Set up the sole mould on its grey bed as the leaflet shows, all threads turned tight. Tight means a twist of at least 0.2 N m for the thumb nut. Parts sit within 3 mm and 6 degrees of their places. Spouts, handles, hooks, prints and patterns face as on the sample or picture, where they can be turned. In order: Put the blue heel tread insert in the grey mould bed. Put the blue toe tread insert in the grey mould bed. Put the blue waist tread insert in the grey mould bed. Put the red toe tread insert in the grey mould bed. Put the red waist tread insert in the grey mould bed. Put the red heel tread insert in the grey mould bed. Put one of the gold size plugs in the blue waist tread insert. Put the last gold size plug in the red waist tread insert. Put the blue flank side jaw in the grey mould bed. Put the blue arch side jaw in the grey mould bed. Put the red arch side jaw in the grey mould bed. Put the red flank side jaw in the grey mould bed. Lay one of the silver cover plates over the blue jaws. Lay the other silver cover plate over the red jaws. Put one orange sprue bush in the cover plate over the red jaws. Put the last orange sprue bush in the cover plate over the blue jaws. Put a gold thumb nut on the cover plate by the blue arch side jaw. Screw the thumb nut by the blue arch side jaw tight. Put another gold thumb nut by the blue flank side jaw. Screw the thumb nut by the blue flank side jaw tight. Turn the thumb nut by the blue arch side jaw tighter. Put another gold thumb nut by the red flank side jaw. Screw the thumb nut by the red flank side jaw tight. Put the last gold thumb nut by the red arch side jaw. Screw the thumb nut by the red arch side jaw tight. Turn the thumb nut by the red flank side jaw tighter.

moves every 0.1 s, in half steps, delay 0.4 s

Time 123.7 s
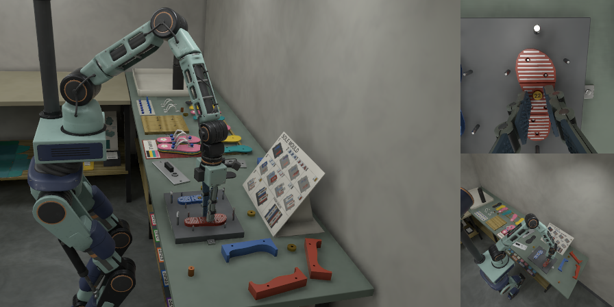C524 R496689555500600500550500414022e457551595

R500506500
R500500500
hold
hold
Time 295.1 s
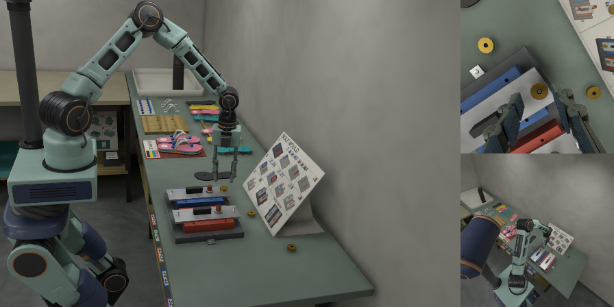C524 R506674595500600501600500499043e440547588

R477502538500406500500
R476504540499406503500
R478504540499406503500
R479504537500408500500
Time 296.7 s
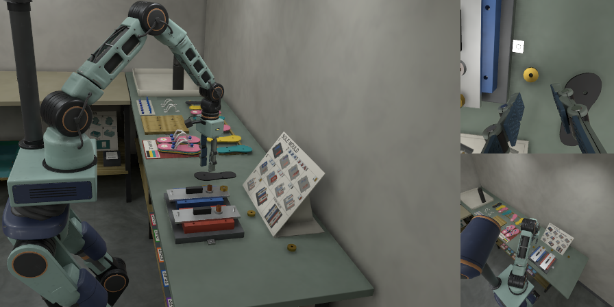C524 R491677622500600500438500578042e443545583

R498506494500488500500
R497510492500484500500
R495510493500480500500
R495512491501476502500
R497514491500474500500
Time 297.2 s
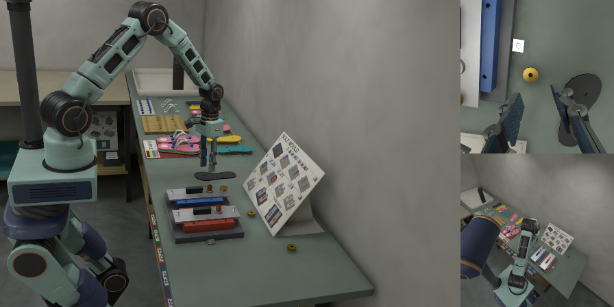C524 R491677621500600500436500577042e444545583

R497514491500474500500
R497514491500476500500
R499516490500480500500
R497520492500484500500
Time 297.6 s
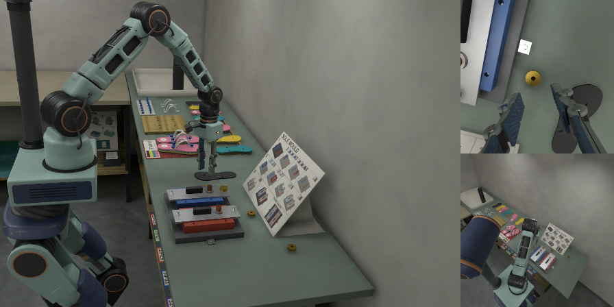C524 R490680620500600500426500567042e445545581

R499532496500490500500
R499546498
R500548500
R500542500500500500500
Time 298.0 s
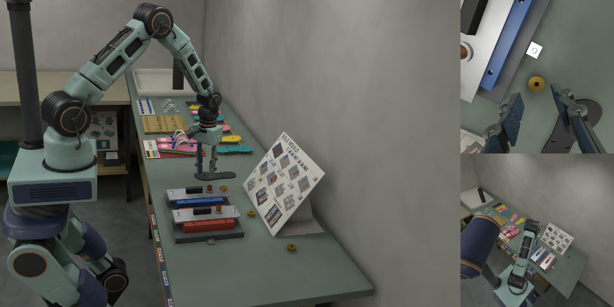C524 R490683618500600500415500552043e448546580

R501530502
R500522500
R500512500
hold
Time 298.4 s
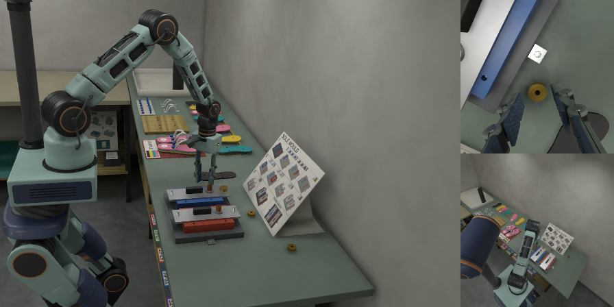C524 R489692617500600500412500548043e451551582

hold
R500500500500500500474
hold
hold
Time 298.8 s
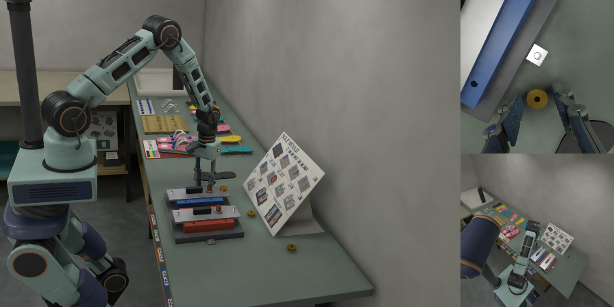C524 R490697617500600500412500548043e453554584

hold
hold
hold
hold
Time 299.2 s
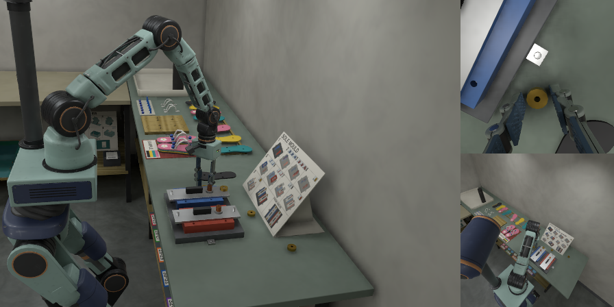C524 R490697617500600500412500548032e453555584

hold
R499478498
R497456499500498500500
R495448493500490500500
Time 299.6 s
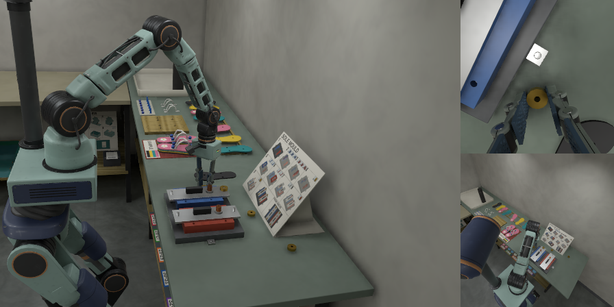C524 R490697617500600500412500548028e453555584

R492454488500480500500
R484460478500464500500e484464472
R477464470498448501500
R471468459499434503500
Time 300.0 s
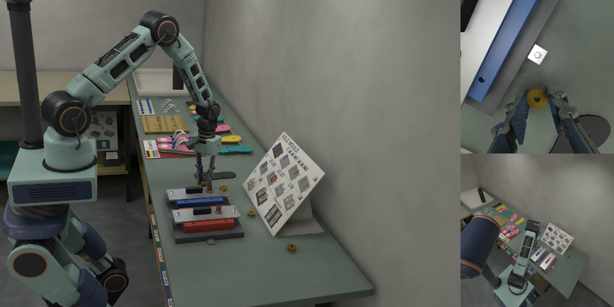C524 R489691617500600500412500547028e451551582

R466470452499422503500
R462472447500416500500
R460472446498412501500
R458474447498412501500
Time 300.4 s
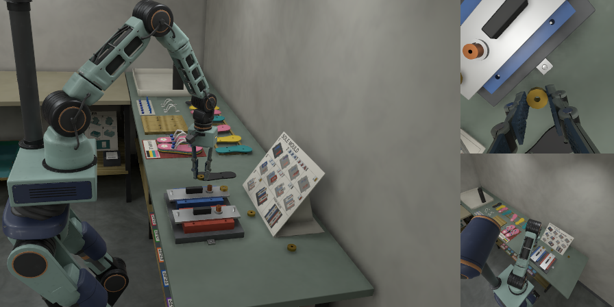C524 R485682612501600500401501517028e448543576

R460476446499412503500
R460482446499412503500
R462490447498414501500
R464500453500420500500
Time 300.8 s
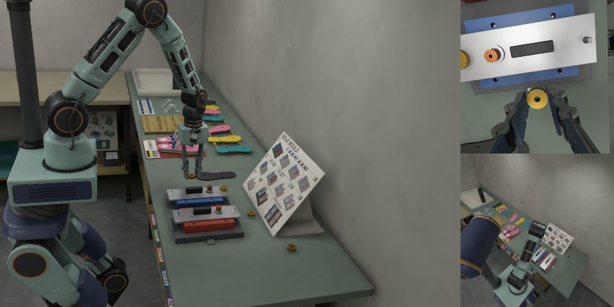C524 R477676600501600500411501455028e445535563

R468506458501428502500
R475512464499442503500
R480516473498456501500
R488520483500472500500
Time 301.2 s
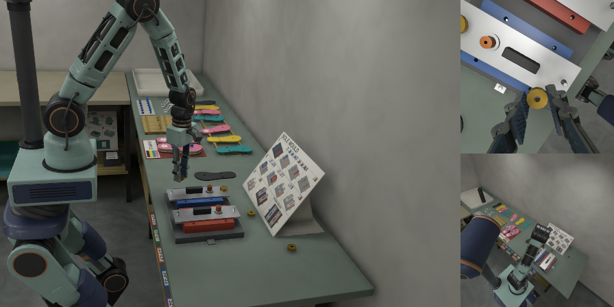C524 R468673588501600500457501410028e442529551

R493520492500488500500
R497514499
hold
hold
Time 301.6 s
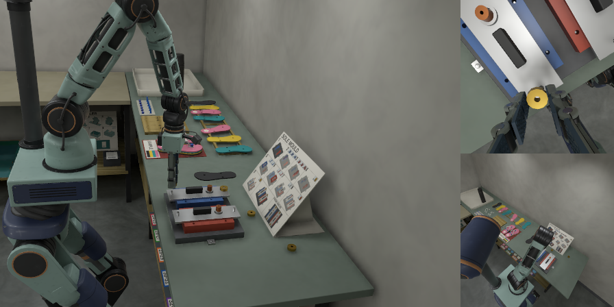C524 R463676581500600500496500400028e442529545

hold
R501500497
R502500495
R501502496
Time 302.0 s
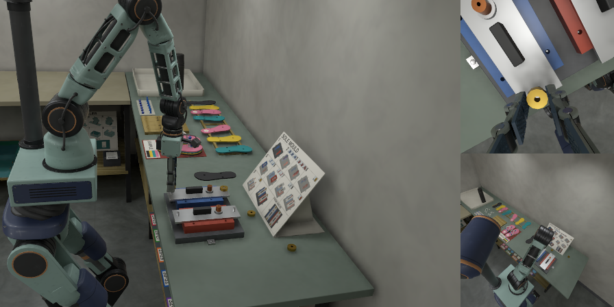C524 R463678581500600500499500400028e444530547

R499506498
R499508498
R500510500
R500510500
R500510500
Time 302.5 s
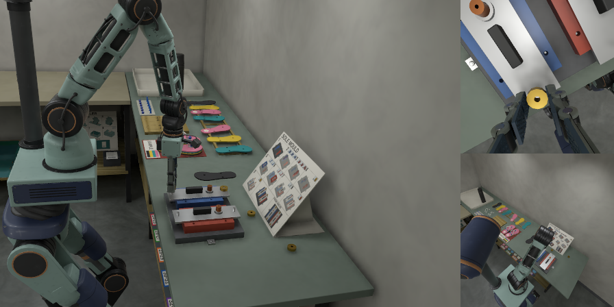C524 R463679580500600500498500400028e444530546

R500510500
R500510500
R500500500
hold
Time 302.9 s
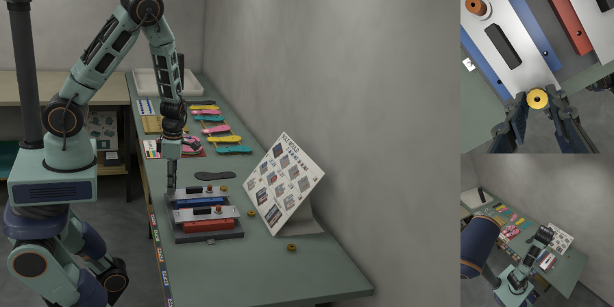C524 R463681580500600500498500400028e445531548

hold
hold
hold
hold
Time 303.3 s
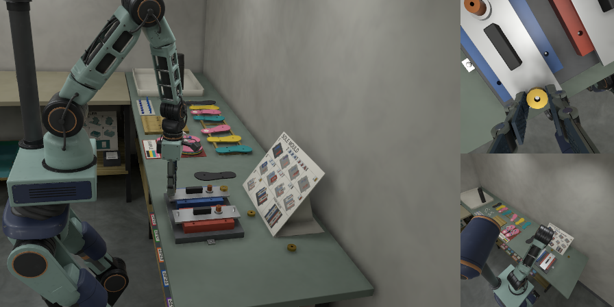C524 R463681580500600500498500400028e446532548

R499500498500544500504
R499500498500590500500
R499500498500606500500
R499500498500602500500
R499500498500576500500
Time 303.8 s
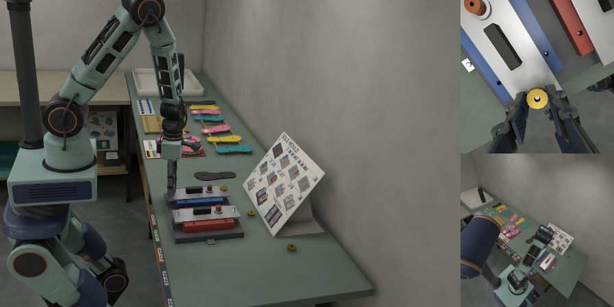C524 R463681580500600500498500400028e446532548

R499500498500550500500
R499500498500538500500
R499500498500534500500
R499500498500534500500
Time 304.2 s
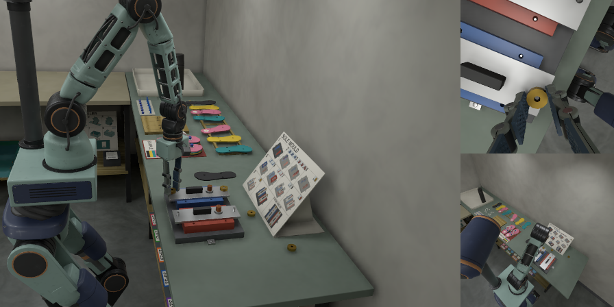C524 R463681580500600500433500426028e442530554

R499500498500540500500
R499500498500564500500
R499500498500590500500
R499500498500604500500
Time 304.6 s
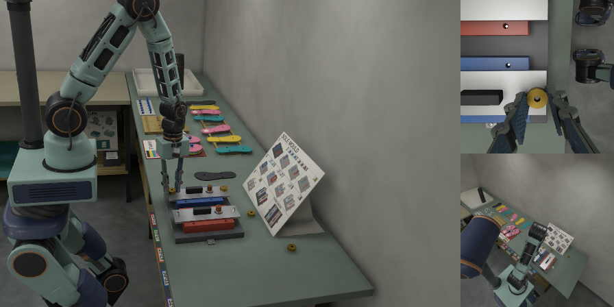C524 R463681580500600501412500452028e441530556

R499500498500608500500
R501500497500608500500
R501500497500608500500
R501500497500606500500
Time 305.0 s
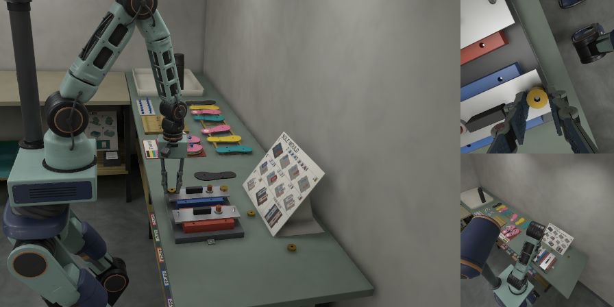C524 R463681580500600501400500499028e439530559

R501500497500606500500
R501498497500608500500
R501498496500600500500
R501498496500578500500
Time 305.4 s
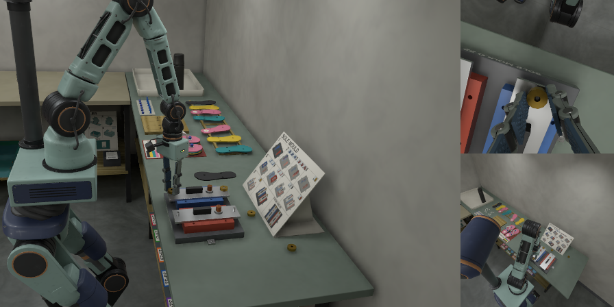C524 R463682581500600501431500572028e435530565

R501498496500552500500
R501498496500538500500
R501498496500534500500
R501498496500536500500
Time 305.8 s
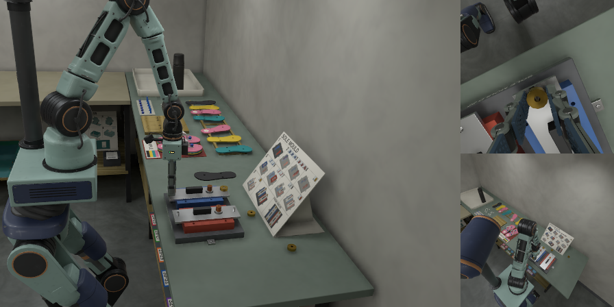C524 R463682581500600500502500600028e432530570

R501498496500540500500
R501498496500564500500
R501498496500592500500
R501498496500606500500e473510539
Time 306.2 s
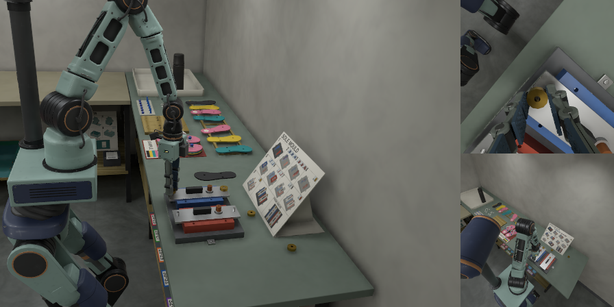C524 R463682581500600500535500594028e430530573

R501498496499594498510
R501498496497520499507
R499500498498440501500
R501502502498402501500
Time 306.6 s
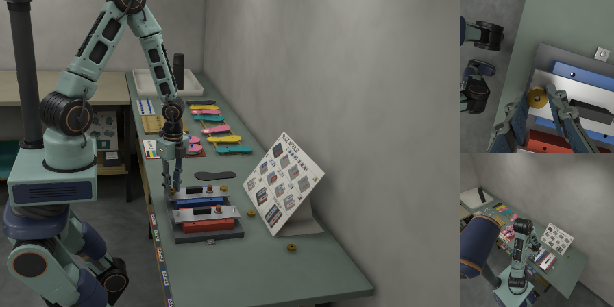C524 R463682581499600501575500567028e428531576

R501500502499394498500
R500500500500394500500
R499500498500396500500
R500500500500396500500
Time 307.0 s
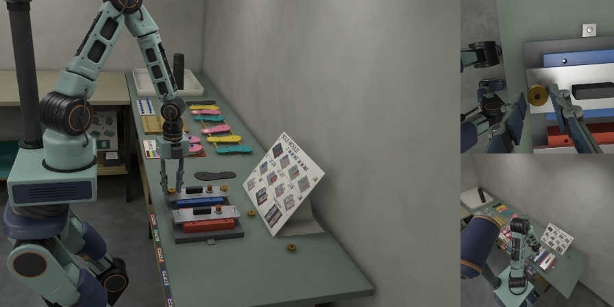C524 R463681580500600501585500552035e426532579

R501500502500396500500
R501500502498398501500
R500500500498398501500
R500500500500396500500
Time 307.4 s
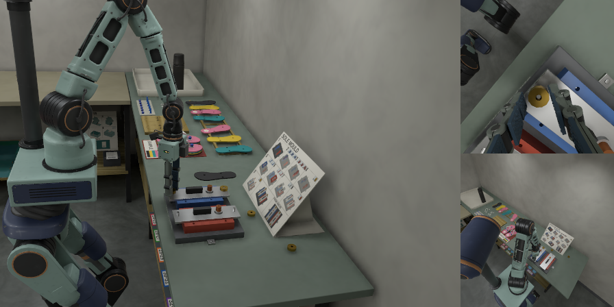C524 R463682580500600500522500598035e431530572

R500500500500398500500
R500500500500396500500
R498500501500396500500
R500500500500396500500
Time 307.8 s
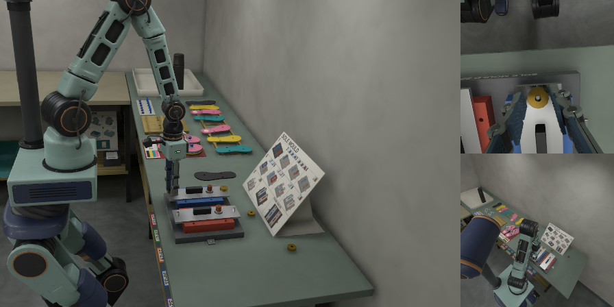C524 R463682580500600500446500584035e434530567

R500502500500398500500
R500502500500398500500
R498500501498398501500
R498500501498396501500
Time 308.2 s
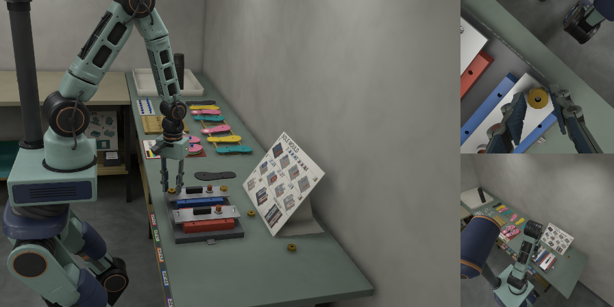C524 R463681580500600501402500522035e438530561

R500500500500398500500
R502500499502398499500e514504474
R500500500500396500500
R498500501500396500500
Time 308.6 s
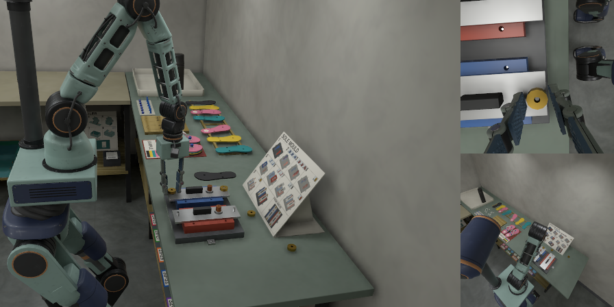C524 R463682580500600500416500446035e442530556

R500500500500396500500
R499500498500396500500
R501500502500412500489
R500500500500486500500
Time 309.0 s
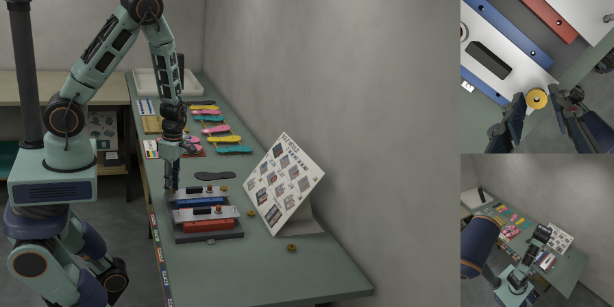C524 R463682580500600500478500402035e445531550

R500500500500560500500
R500500500500598500500
R500500500500604500500
R500500500500606500493
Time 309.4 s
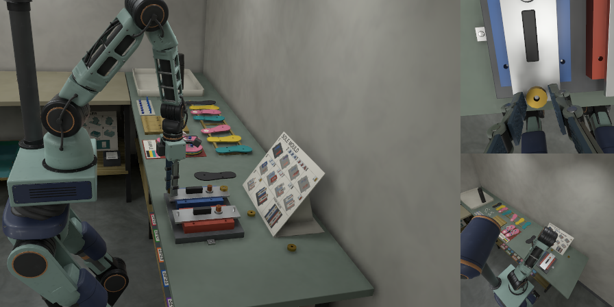C524 R463682580500600500549500413035e449533543

R499500498500600500504
R499500498500576500500
R499500498500548500500
R499500498500538500500
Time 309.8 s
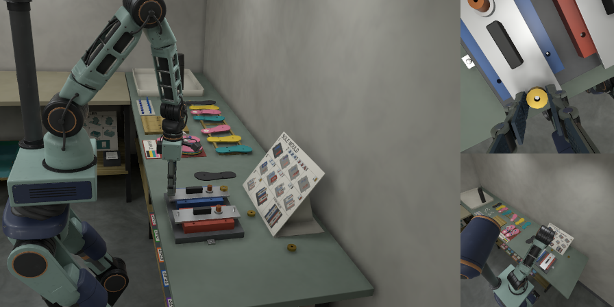C524 R463682580500600500493500400028e446532548

R499500498500534500500
R501500497500532500500
R501500497500538500500
R501500497500564500500
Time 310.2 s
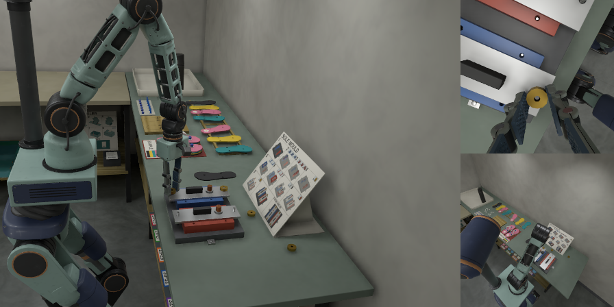C524 R463682580500600501439500420028e443531553

R501500497500588500500
R501500497500600500500
R501500497498604501500
R501500496498604501500
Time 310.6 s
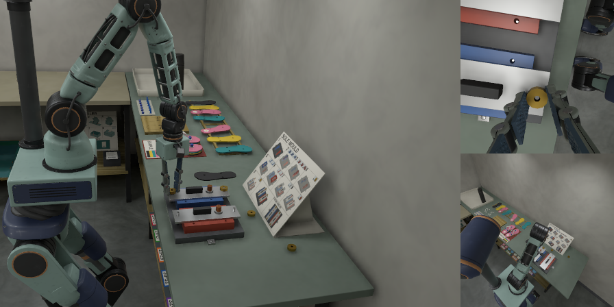C524 R463682581500600501420500440028e442530555

R501500496500604500500
R501500496500602500500
R501500496498604501500e478500535
R501500496498604501500
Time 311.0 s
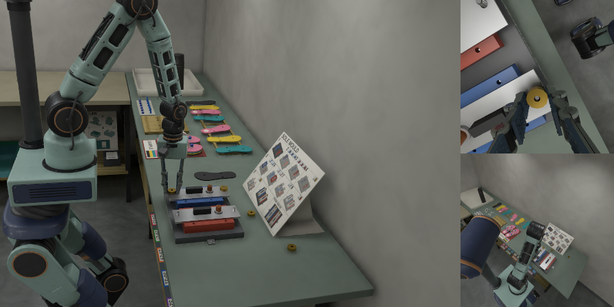C524 R463682581500600501400500508028e439530559

R501500496500604500500
R501500496500602500500
R501500496500600500500
R501500496500576500500
